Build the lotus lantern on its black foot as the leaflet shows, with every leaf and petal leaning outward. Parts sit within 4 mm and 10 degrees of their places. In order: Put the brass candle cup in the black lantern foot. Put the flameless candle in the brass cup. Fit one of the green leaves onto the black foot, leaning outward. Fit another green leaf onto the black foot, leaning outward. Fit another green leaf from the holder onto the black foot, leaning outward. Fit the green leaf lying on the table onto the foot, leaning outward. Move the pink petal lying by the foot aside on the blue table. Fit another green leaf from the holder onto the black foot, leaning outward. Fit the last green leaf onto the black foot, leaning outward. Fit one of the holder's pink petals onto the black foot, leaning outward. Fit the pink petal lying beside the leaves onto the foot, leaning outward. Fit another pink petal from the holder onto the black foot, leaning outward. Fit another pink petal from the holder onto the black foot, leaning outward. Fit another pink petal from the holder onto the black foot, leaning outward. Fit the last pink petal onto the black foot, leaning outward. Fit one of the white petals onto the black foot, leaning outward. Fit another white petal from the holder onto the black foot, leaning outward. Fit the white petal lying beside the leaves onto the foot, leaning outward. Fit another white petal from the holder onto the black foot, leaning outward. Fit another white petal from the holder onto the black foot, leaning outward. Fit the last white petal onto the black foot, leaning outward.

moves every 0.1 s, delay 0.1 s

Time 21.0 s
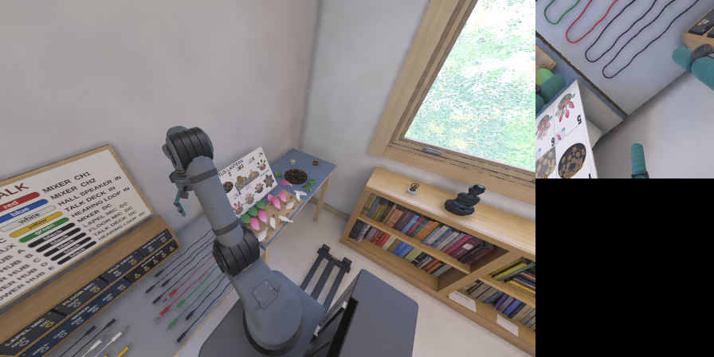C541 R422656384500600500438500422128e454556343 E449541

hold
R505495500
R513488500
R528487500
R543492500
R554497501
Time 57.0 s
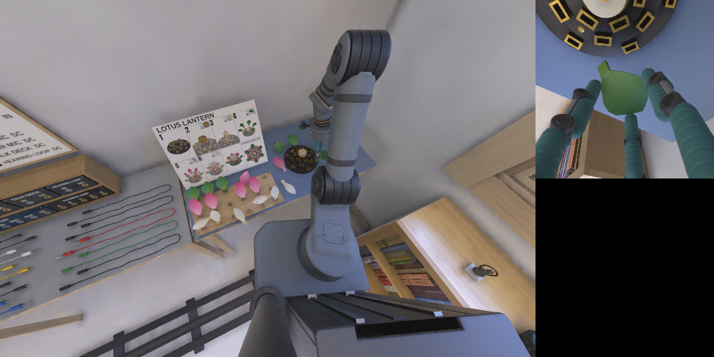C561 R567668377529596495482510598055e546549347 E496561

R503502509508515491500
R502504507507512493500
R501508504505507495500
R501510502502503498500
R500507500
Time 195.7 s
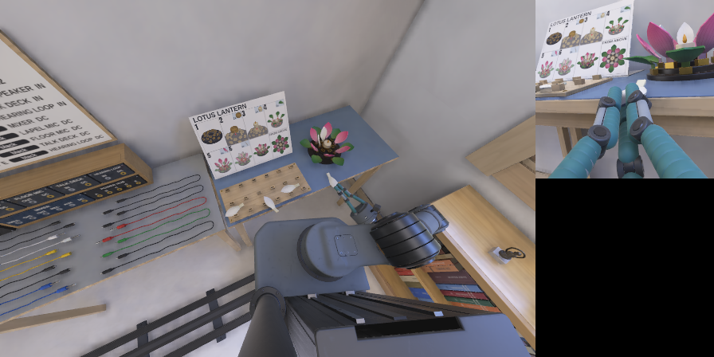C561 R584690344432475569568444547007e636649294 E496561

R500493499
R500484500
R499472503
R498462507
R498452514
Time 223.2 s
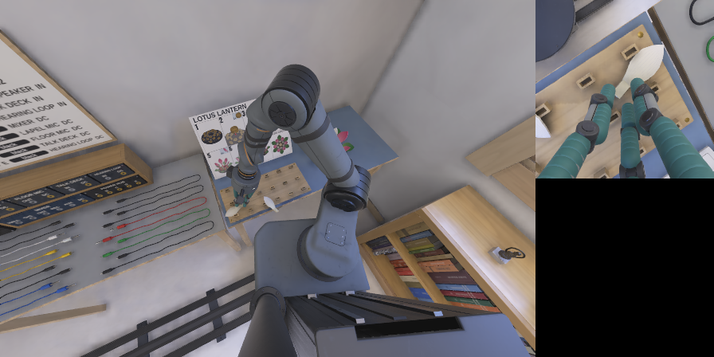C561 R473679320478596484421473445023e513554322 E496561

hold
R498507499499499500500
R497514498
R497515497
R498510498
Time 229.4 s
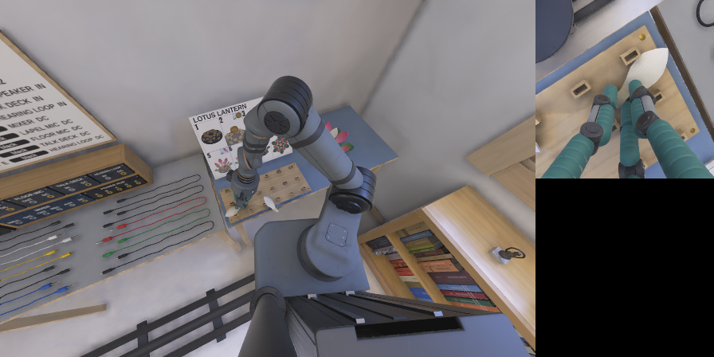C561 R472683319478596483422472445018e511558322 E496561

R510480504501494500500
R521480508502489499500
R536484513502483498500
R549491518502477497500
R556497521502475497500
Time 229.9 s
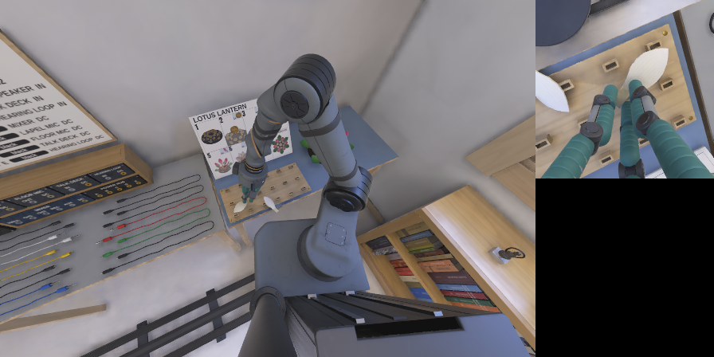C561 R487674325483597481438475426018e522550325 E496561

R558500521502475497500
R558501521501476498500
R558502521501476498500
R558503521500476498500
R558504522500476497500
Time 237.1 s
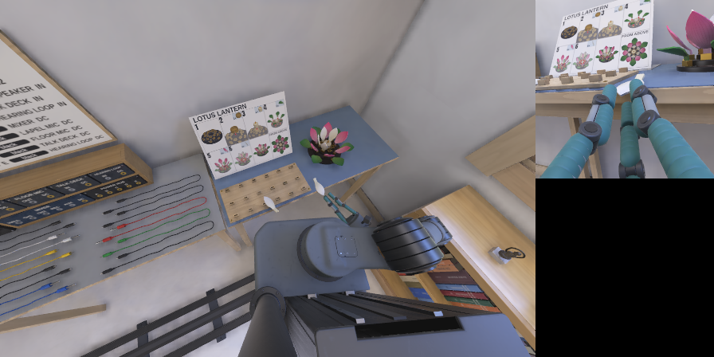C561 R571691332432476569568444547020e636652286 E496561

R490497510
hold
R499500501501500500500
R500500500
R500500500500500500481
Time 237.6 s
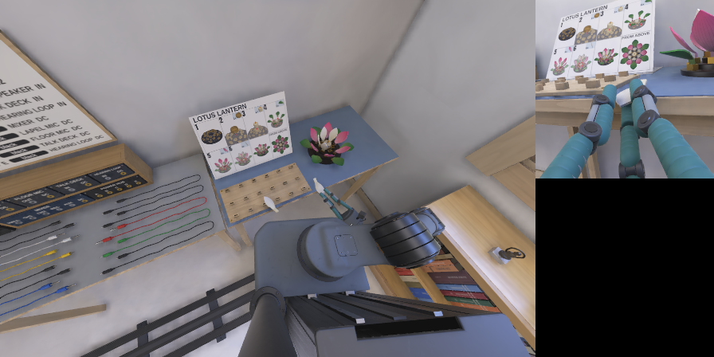C561 R567690336432476569568444547020e635652292 E496561

hold
hold
hold
hold
hold
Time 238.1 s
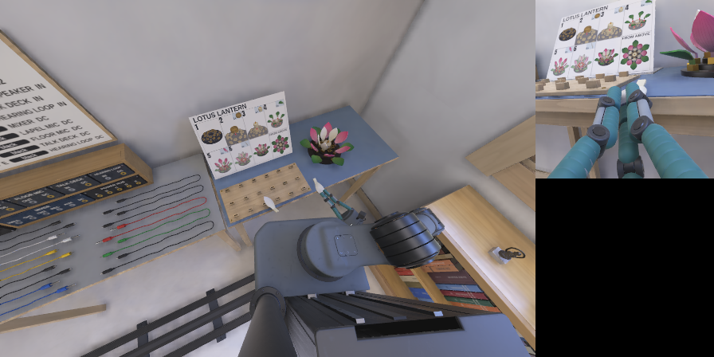C561 R567690336432476569568444547008e635652292 E496561

hold
hold
hold
hold
R500493501
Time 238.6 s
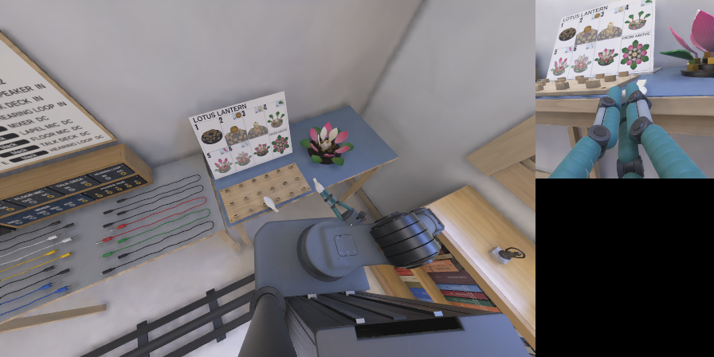C561 R567690336432476569568444547007e635652292 E496561

R501485502500500498500
R502482505500500492500
R502481508500500485500
R504476514500499478500
R506470518500497474500
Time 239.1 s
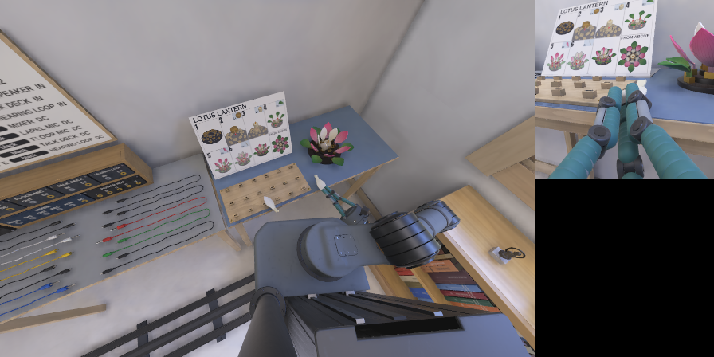C561 R567683338430485570561436547007e641640296 E496561

R506468521501495472500
R507468522502494471500
R507469522503493472500
R507470522503491472500
R507471523504490472500
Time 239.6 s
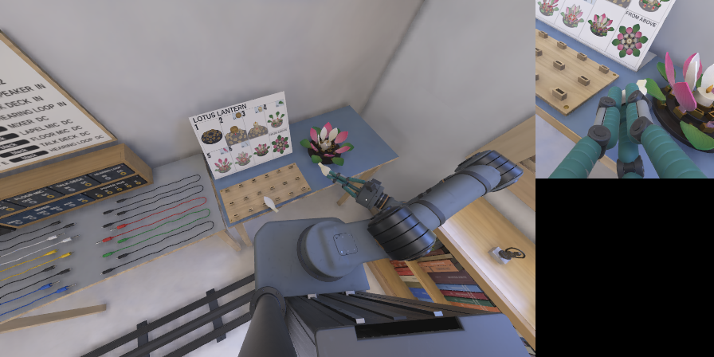C561 R571667349427524564515414549007e641593312 E496561

R507471524504488472500
R508471526505485470500
R508471527505482467500
R509472528505478464500e432453483
R509473529505475463500
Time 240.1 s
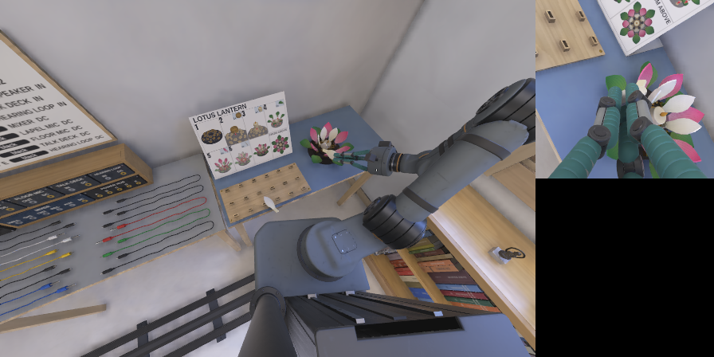C561 R575651362436560548454420539007e609551313 E496561

R510476529505472463500
R510481528504470463500
R509487526502467464500
R509491524500466464500
R508498521499465464500
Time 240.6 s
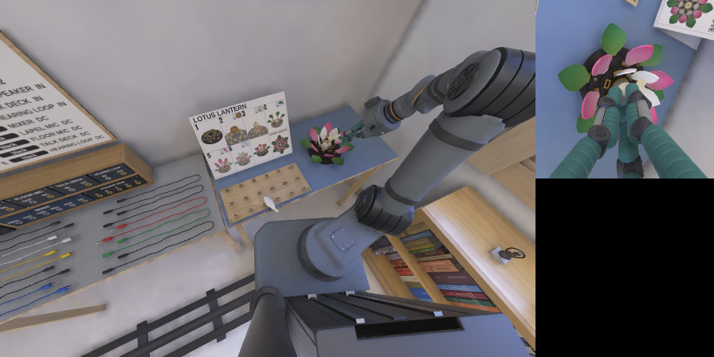C561 R581639378474593526404477485007e580540313 E496561

R506506518497464464500
R505515513494463464500
R504524510493466466500
R500533505494476476500
R498538500496487486500
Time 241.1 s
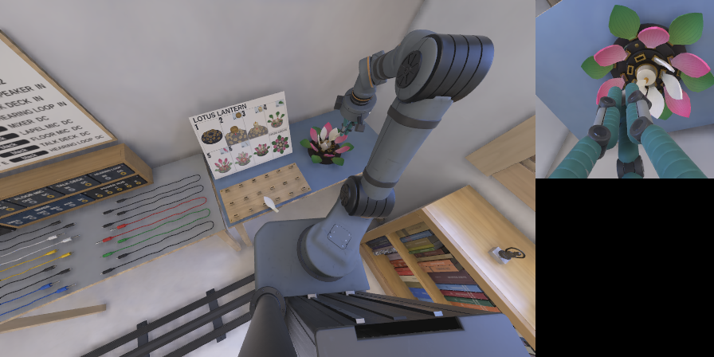C561 R583644387518597518431525432007e567541323 E496561

R499534496498494494500
R499525495
R500513495
R501505497499500500500
hold
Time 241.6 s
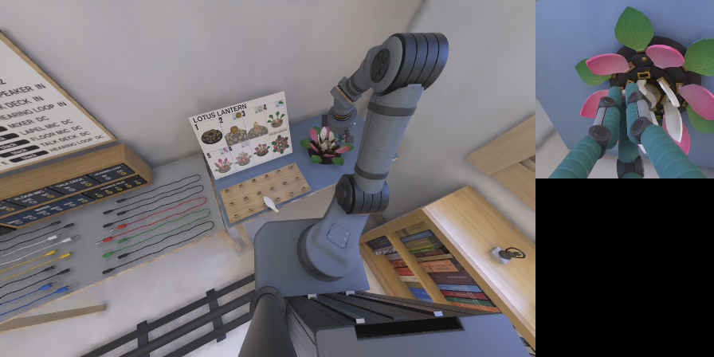C561 R582658387528594518444531423007e563545333 E496561

hold
hold
hold
hold
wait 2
R500504499
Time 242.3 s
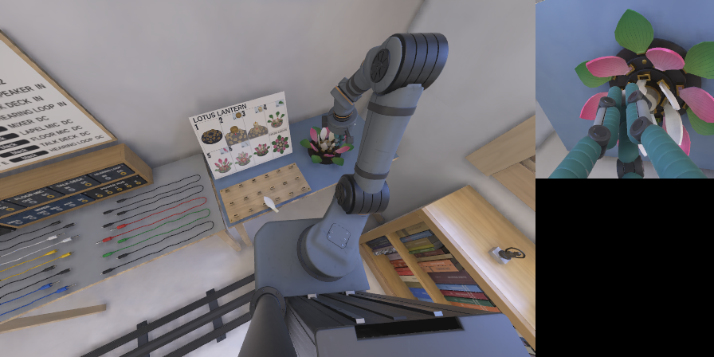C561 R582658386528594517444531423007e563545333 E496561

R500507499
R500507499
R500505500
R500504500
R501504500
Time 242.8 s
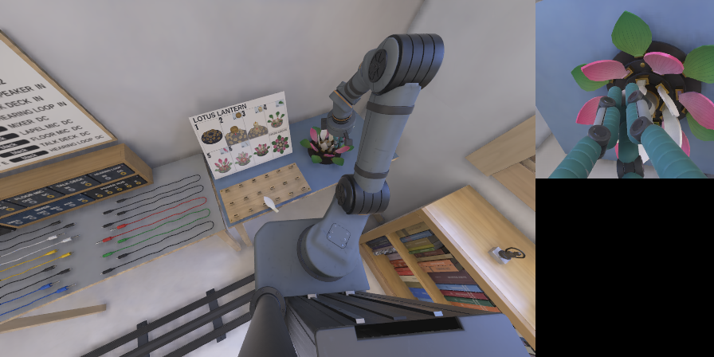C561 R582661386528594517444531423007e563546335 E496561

R500503500
R500501500500500500500
hold
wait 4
R500500501
hold
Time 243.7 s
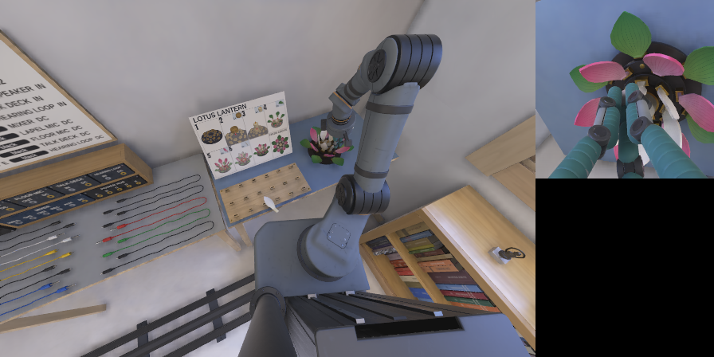C561 R582662386528595517444531423007e563546336 E496561

hold
hold
R501502499501499500500
R501505498502499501513
R501504498502500501500
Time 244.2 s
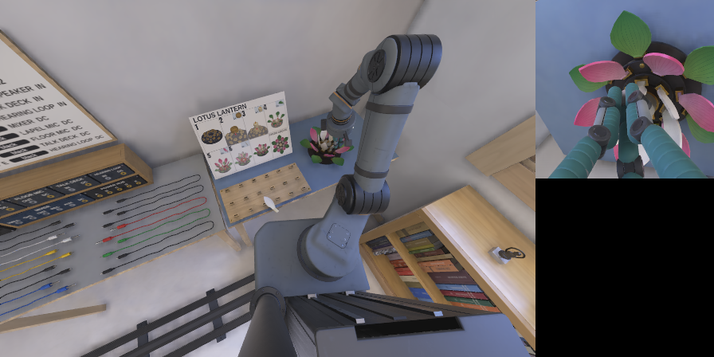C561 R582662386527594518445531423007e564546336 E496561

hold
hold
hold
hold
R498493499
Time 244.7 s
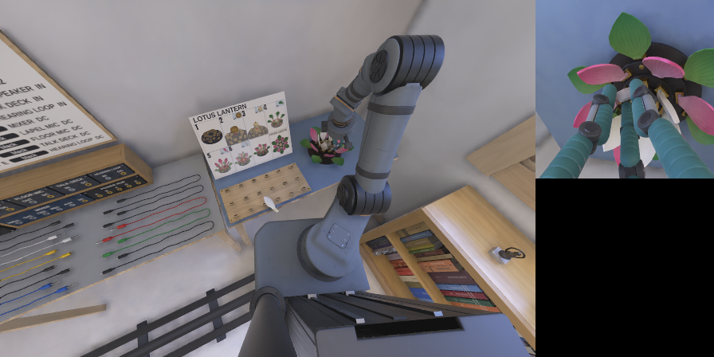C561 R582663386527594520444532423020e564546335 E496561

R495486497
R490480493500503501500
R486479488499508501500
R479487482498521502500
R470496476497533503503
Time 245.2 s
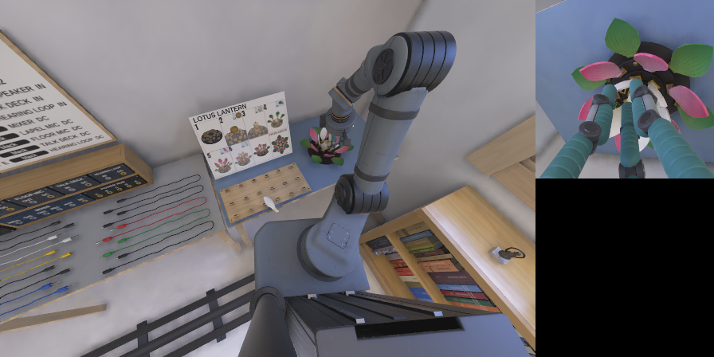C561 R577655382527595517437531429020e561543329 E496561

R465503473497539502500
R463507471497541501500
R462509470497541499500
R462510470497539497500
R461511470497539494500
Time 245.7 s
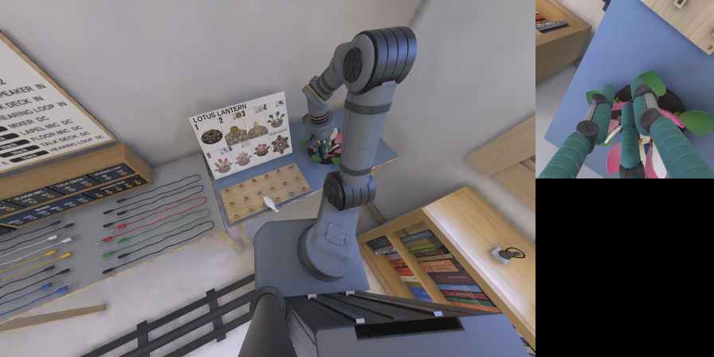C561 R558657367529595492405528488023e549543333 E496561

R461512469497538493504
R461513469498537491500
R462512470498537489505
R462512470498537487500
R462513470498536485507
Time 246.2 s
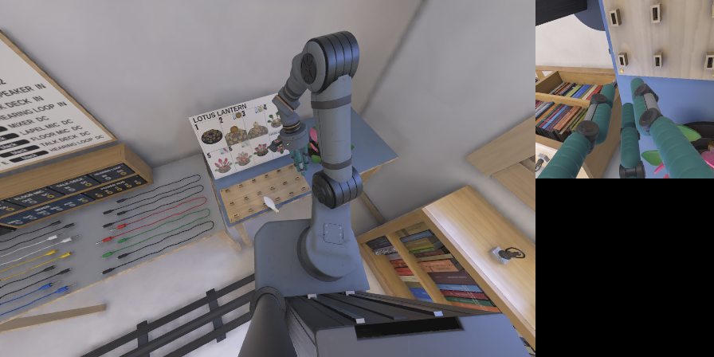C561 R535664348531588464431547555027e527551344 E496561

R462513469499535483500
R463513469499534482500
R465513469499534480500
R468513470499532479500
R473513472499529479500e474527510
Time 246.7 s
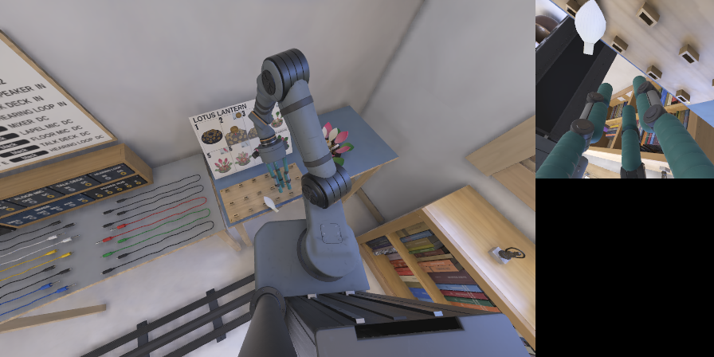C561 R516671331532575442497562579030e508563352 E496561

R479512474499524481500e480525507
R488511480499516487500
R494510485500509493500
R498506492
hold
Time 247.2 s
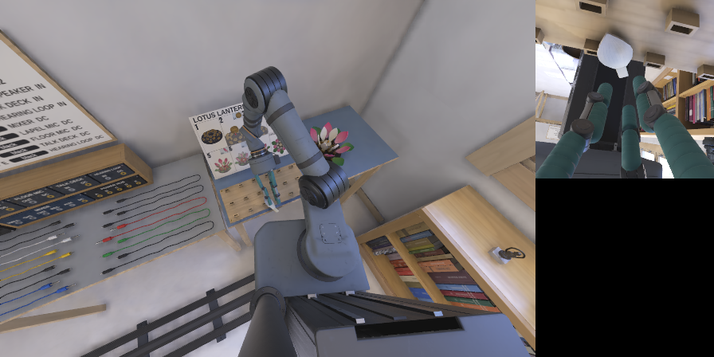C561 R509677321532567433531559574030e500572354 E496561

hold
hold
R503506497498500503500
R506511493497500504500
R507513490497500503500
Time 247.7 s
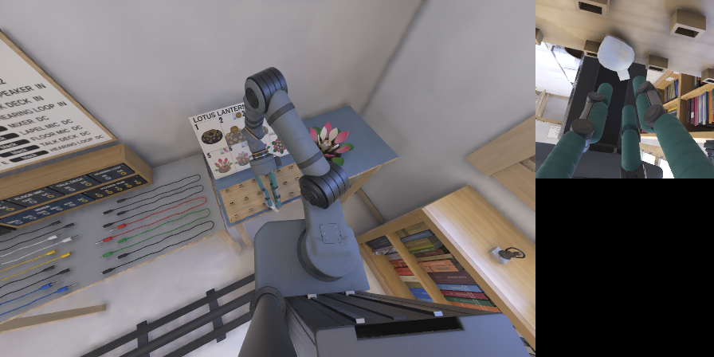C561 R510678320530567432530562573030e501573355 E496561

R506513487
R505512487
R504509490
hold
R501501499
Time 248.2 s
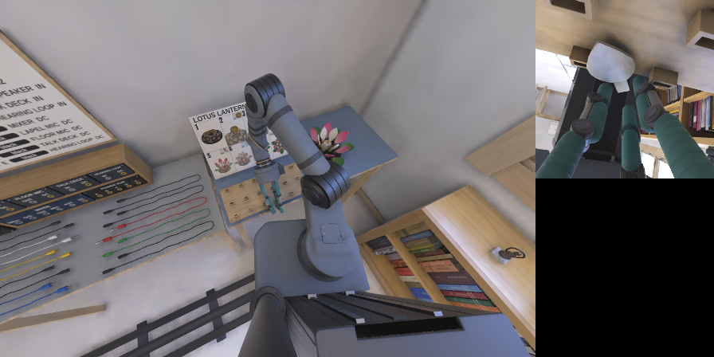C561 R513684314529566430528564572030e499578356 E496561

R500500500
R500500500501501500483
hold
R500500500500500500500
hold
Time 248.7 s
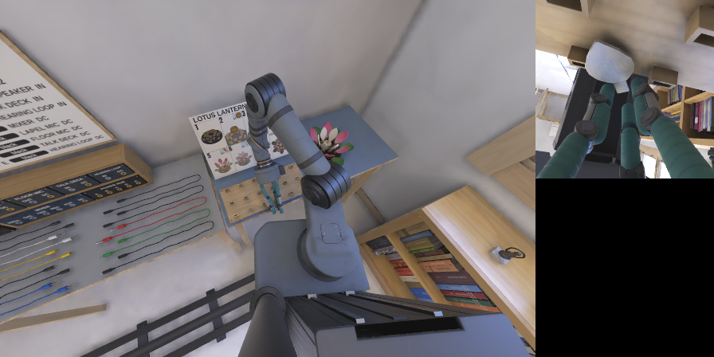C561 R513685314528567431529563572019e500577356 E496561

hold
hold
R500500500500500500495
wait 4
R501492502
R502484505
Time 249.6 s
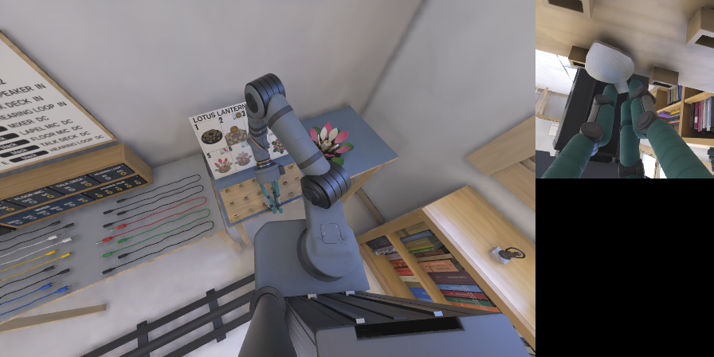C561 R513685314528566431529563572017e500577356 E496561

R506478515
R511474526
R518474537502505498500
R524476542506511495500
R526481540512522492500
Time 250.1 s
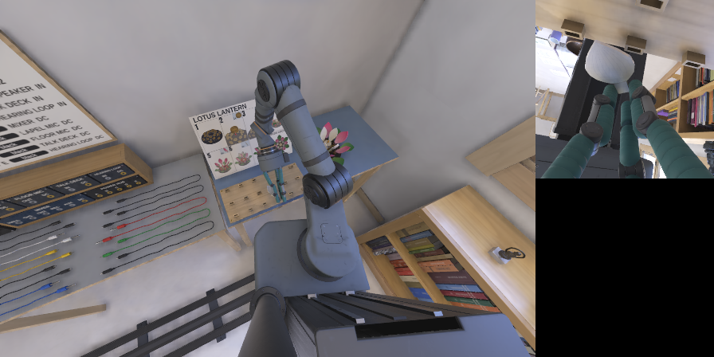C561 R518673325526568431531561573017e511568356 E496561

R524487535517532489500
R524491531519538488500
R523493528518540488500
R523495525516542489500
R523497523514543490500
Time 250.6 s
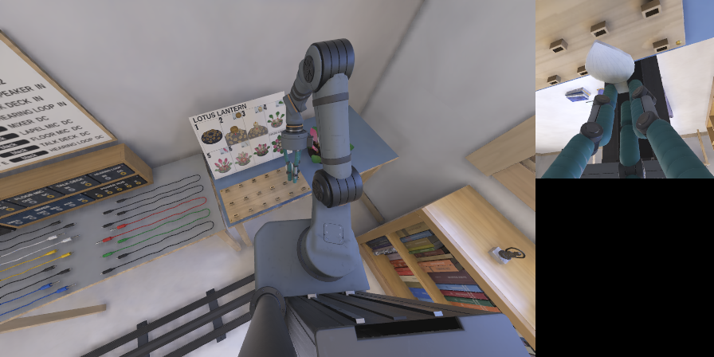C561 R531666344503584446579531553017e537555352 E496561

R522498521513545492500
R521499519512544494500
R519500514509537496500
R515501510506529498500
R512501509505524499500
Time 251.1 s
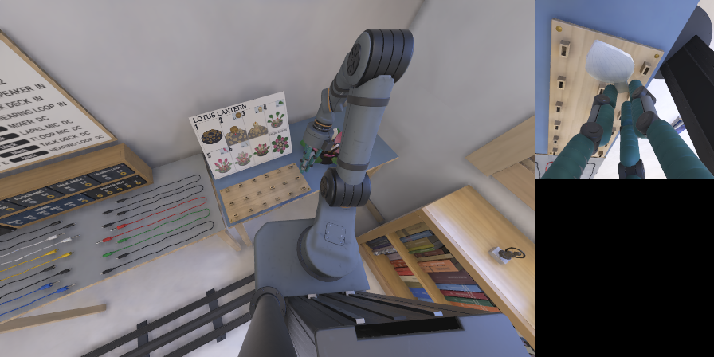C561 R542665355481595473598514483017e555546341 E496561

R512501508505525500500
R516502509506533502500
R520503511507540503500
R520504511507538504500
R517504509506533505500e526499487
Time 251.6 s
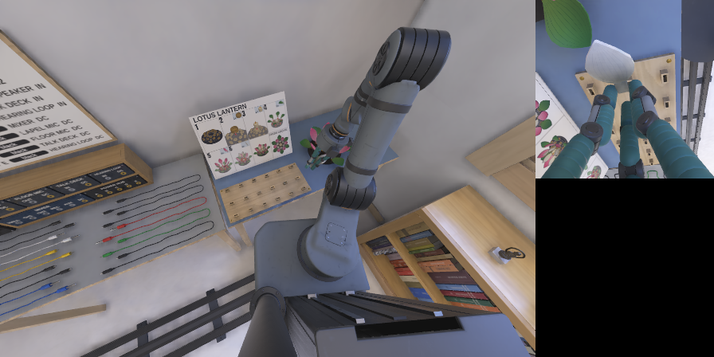C561 R551666360470595501566522428017e567543332 E496561

R514503506504526505500e528502486
R512502503504520505500e524503486
R509501503504518506500e521505486
R510502504504521507500e522507485
R513504505505526510500e524511485
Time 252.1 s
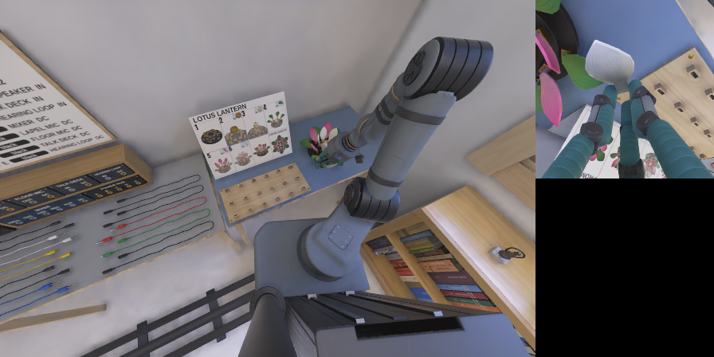C561 R558668363468592520531531410017e577545327 E496561

R517506505507531513500e525516483
R521507505509535516500e526522479
R522509503510536519500e527531487
R524511502511535521500
R526516501510529519500
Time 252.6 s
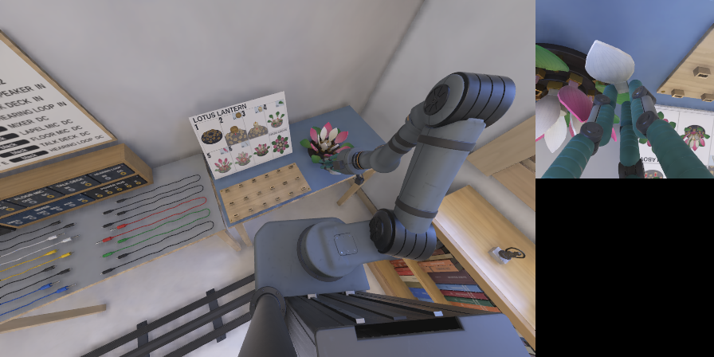C561 R567672365467579551468541415017e590555319 E496561

R526520498508521515500
R519521496505512510500
R510519497502505504500
R504513499
R501505500500500500500
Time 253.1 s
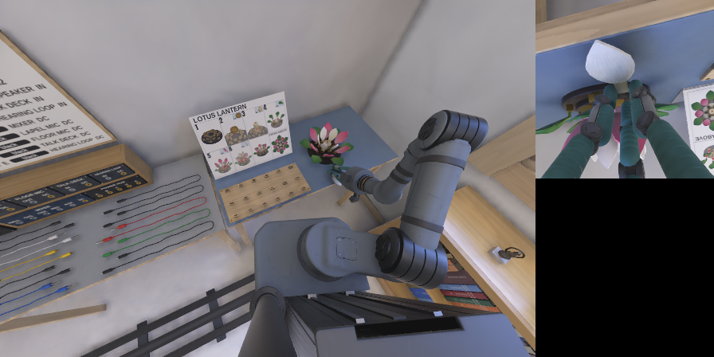C561 R579682363471565570432538437017e604576321 E496561

hold
R500500500
hold
R499503500
R499507498500500500510
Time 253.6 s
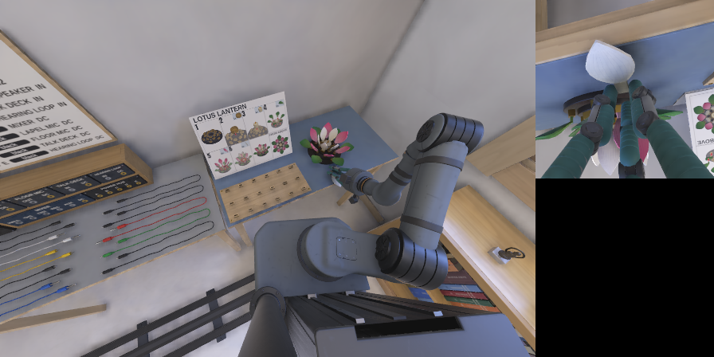C561 R579684363471565570432538437017e605578322 E496561

R500507498500500500507
R500504500
R500501500
hold
hold
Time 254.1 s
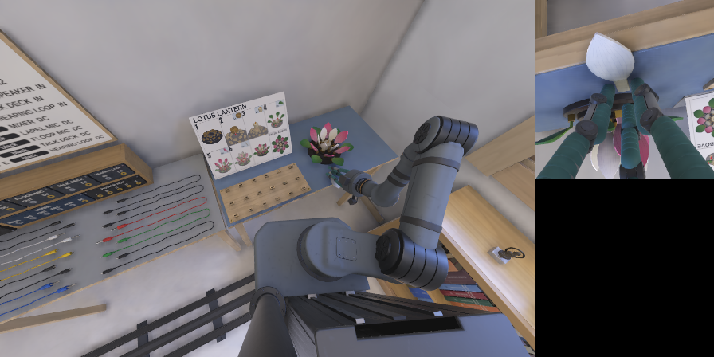C561 R579686363470565570432538437024e605580322 E496561

R502496495
R505491489500501501500e505490485
R508488482499504506500
R510488477498506513496
R514490473497510522500
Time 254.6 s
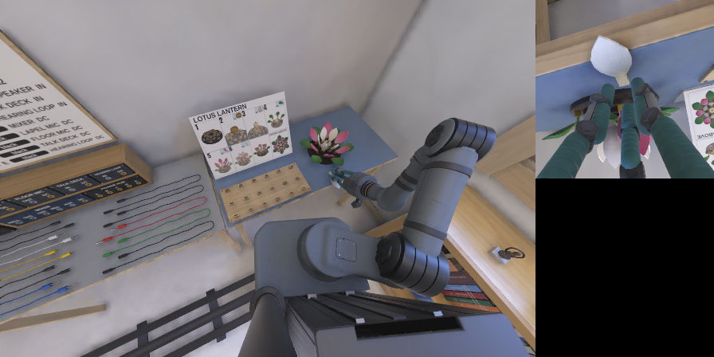C561 R581682357469564570428532439025e608577317 E496561

R517493470496514530492
R517496469494515534500e558522462
R516499471494513534500e558525461
R511501478494511530500e547525467
R507502484494508525500e534520475
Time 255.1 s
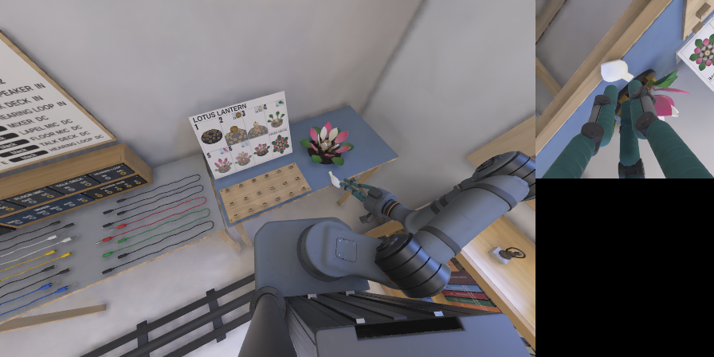C561 R590679341456550574411481459016e634584299 E496561

R501504494495505518500e520518489
R498505502497504511500e512515500
R497504504499502506500
hold
R500500500500500500500
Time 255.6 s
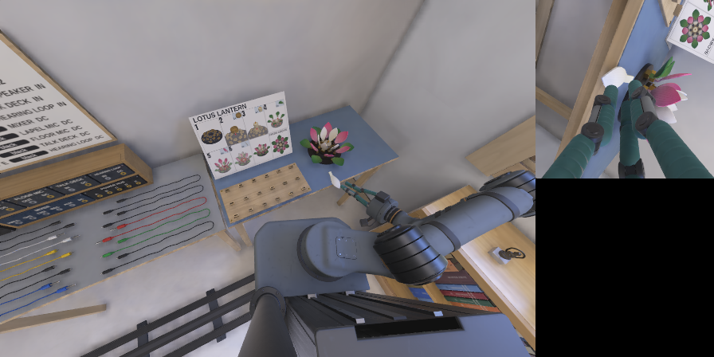C561 R590681340450543575416457468016e645594293 E496561

hold
hold
R501503500504500502500
R501506499508500505500e512529488
R502507499510500507500e514540484
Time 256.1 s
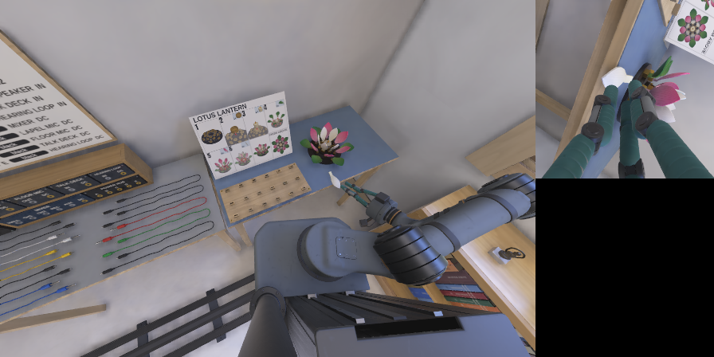C561 R590682340448537577417456466016e648599291 E496561

R501507499511500507500
R501508499511500507500
R501508498511500507500
R501508498511500507500
R501508499511500507500
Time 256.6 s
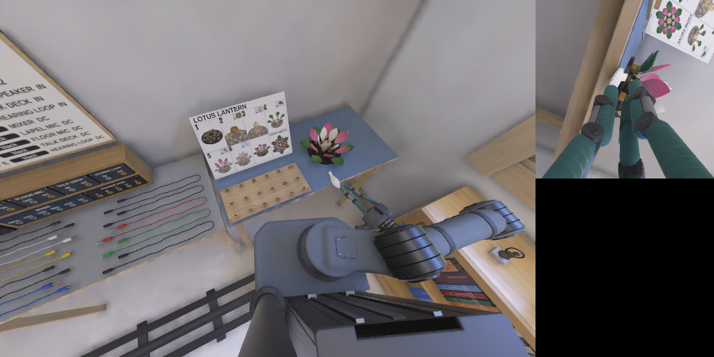C561 R590686339445515582423453457016e650617285 E496561

R501508499511501507500
R501508499511501507500
R501508498511500507500
R501508498511500507500
R501507499510501507500
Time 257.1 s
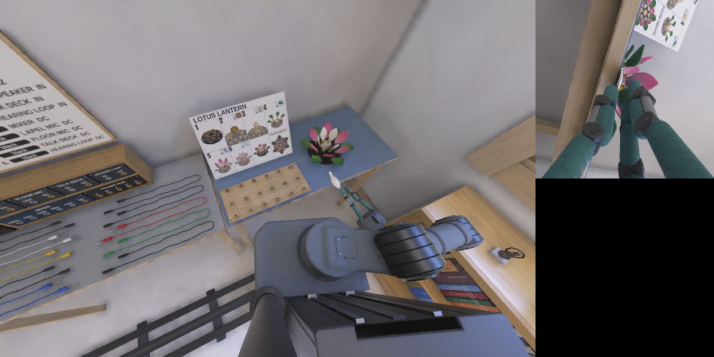C561 R591691338444487582431453445016e643643280 E496561

R500507501509501507500
R495502508506501504500
R489497516
R488495518
R491496515
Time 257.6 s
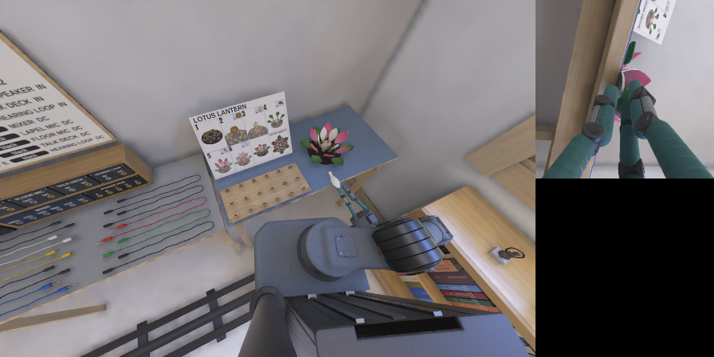C561 R588691343446476581433454441016e637651287 E496561

R495498508500500500500
hold
R500500500
R501500500500500500484
hold
R500500500
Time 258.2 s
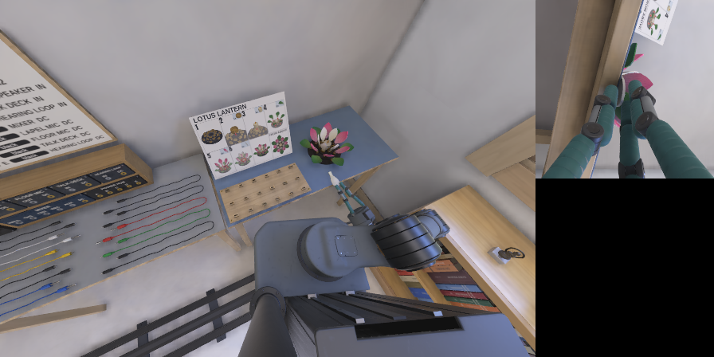C561 R586690345446476581433454441016e637651290 E496561

hold
hold
hold
hold
hold
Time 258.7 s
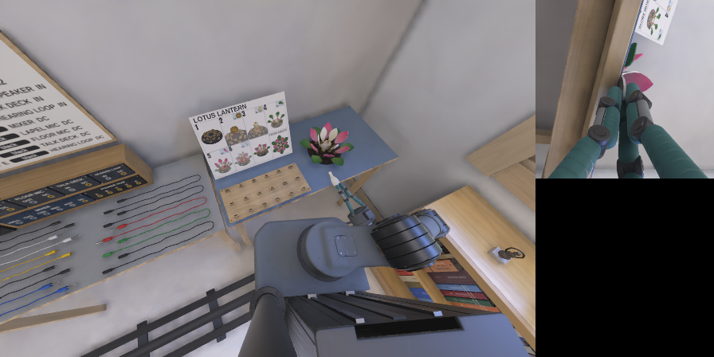C561 R586690345446475581433454441007e637651290 E496561

hold
hold
R500494500
R500486500500500499500
R500478501501501496500
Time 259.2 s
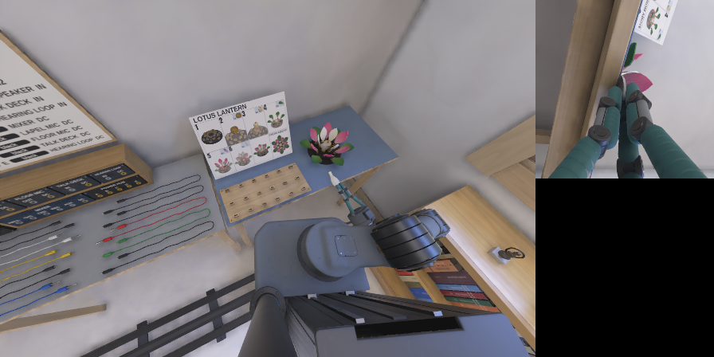C561 R586690345446476581433454441007e637650290 E496561

R499471502502502491500
R499466504505503480500
R498463506507504470500
R498461508508503464500
R498459511509501460500
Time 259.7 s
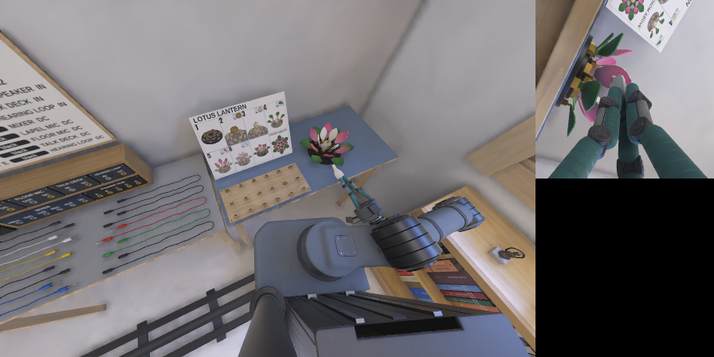C561 R586672348445491583418485445007e648620295 E496561

R498460513510499457500
R498464514510497458500
R499470512508496463500
R500476511507495469500e470441509
R500481511506494473500e459449505
